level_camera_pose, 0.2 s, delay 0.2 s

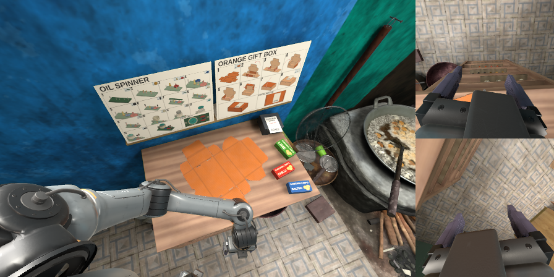R -38 895 -119, 10 99 -4, 90 -11 -42, 94. L 125 894 -9, 2 98 -21, -100 1 -9, 94. Base. Head 44 60. Camera 1849, 0 86 51, 100 0 0
R490724220510599496590489458094 L531724248502598479400501491094 B500500500 E500500

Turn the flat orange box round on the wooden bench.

R490724220510599495590489458094 B576456645
